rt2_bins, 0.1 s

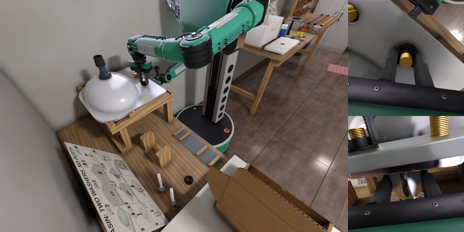R 513 -126 174, 99 8 12, 8 -100 -1, 44. L 508 -75 244, 0 0 -100, -49 87 0, 26. Base. Camera 879 667 751, -43 -56 -70, -76 65 -5

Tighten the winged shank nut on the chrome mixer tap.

0 128 128 128 128 128 128 197 128 128 128 128 128 84 209 128 128 128
